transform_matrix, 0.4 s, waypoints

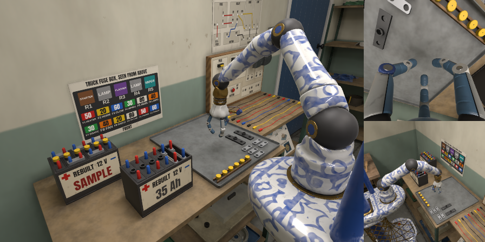R 543 -114 121, 0 1 -100, -2 100 1, 38, tips 0 -26 146, 23 14 146, -23 13 146. Base. Camera -104 615 666, 71 -55 -45, -63 -77 -4
matrix: -1.000 -0.016 -0.001 0.543 -0.016 1.000 0.006 -0.114 0.001 0.006 -1.000 0.121; gripper: 0.038; thumb: 0.000 -0.026 0.146; index: 0.023 0.014 0.146; middle: -0.023 0.013 0.146
base: 0.000 0.000 0.000

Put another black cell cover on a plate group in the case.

matrix: -1.000 -0.008 0.010 0.557 -0.008 1.000 0.002 -0.264 -0.010 0.002 -1.000 0.054; index: 0.023 0.013 0.146; middle: -0.024 0.013 0.146
